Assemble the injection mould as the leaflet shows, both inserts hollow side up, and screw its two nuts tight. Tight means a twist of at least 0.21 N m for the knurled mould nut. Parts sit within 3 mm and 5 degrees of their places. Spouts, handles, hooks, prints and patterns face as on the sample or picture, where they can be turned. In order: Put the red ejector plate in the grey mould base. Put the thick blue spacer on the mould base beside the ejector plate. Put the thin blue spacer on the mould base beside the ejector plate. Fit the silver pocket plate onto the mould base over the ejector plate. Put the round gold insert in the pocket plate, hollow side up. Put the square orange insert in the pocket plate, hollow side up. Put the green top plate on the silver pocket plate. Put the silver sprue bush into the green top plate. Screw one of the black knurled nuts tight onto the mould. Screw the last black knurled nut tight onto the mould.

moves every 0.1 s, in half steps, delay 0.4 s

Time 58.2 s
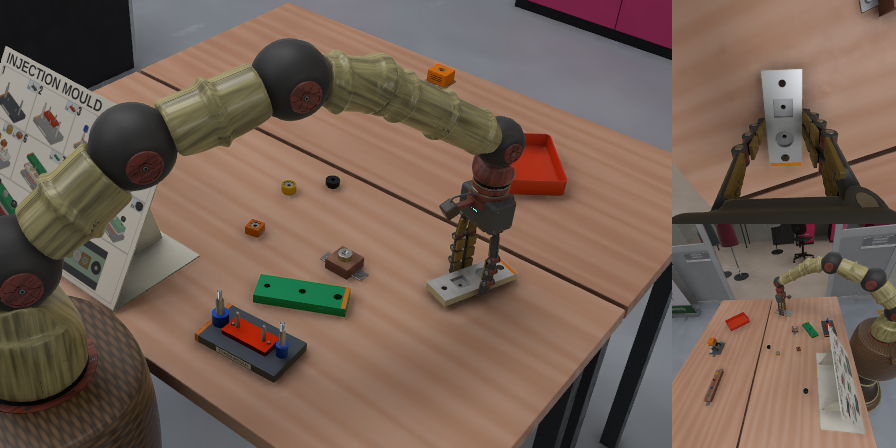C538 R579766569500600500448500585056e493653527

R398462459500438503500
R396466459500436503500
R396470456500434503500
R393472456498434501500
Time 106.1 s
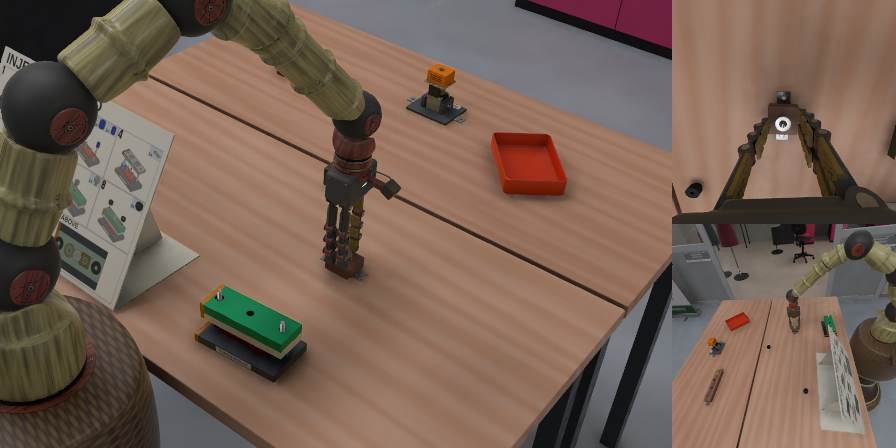C538 R521764578500600499445499416044e461625529

R499498498500500500460
R498498497500500500463
hold
hold
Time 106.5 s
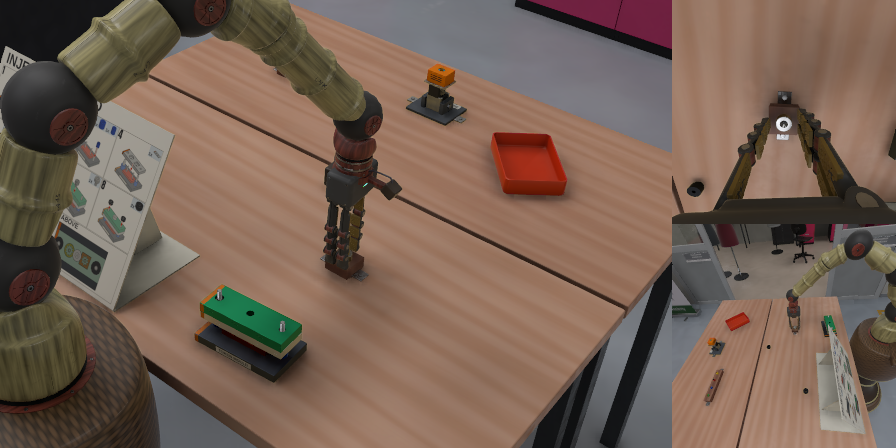C538 R521764579499600500445500416044e461625529

hold
hold
hold
hold
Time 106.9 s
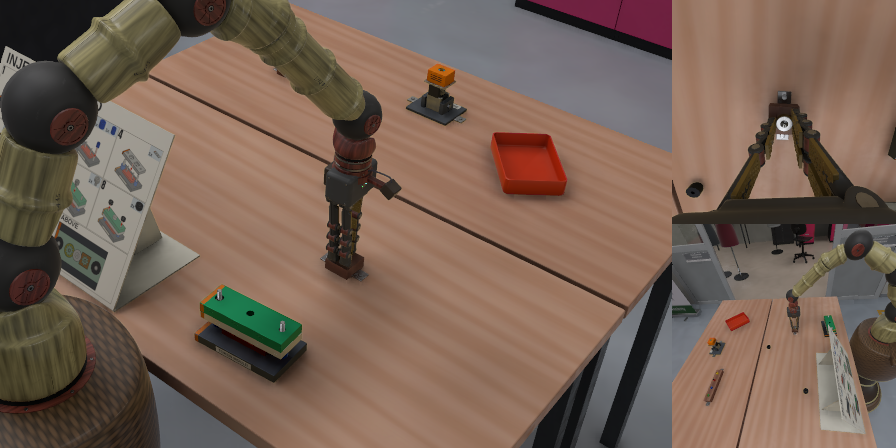C538 R521764579500600500445499416025e461625529

hold
hold
R500492497
R500486497
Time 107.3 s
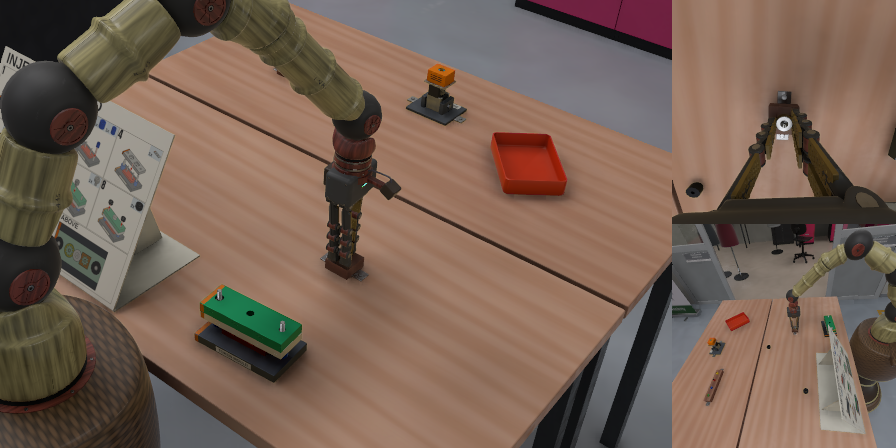C538 R521764579500600500445499416024e461625529

R499470496
R498458494
R489448483
R477446467
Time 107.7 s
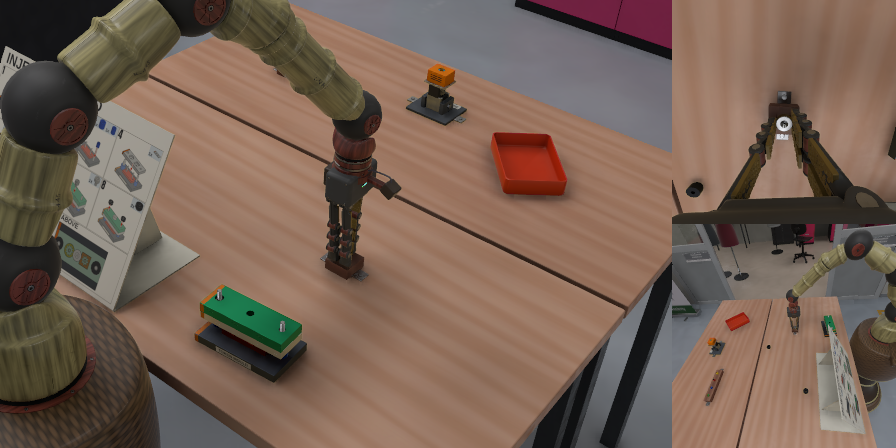C538 R521764579500600500445499416024e460625529

R462446446
R449452426
R439458413
R435458409
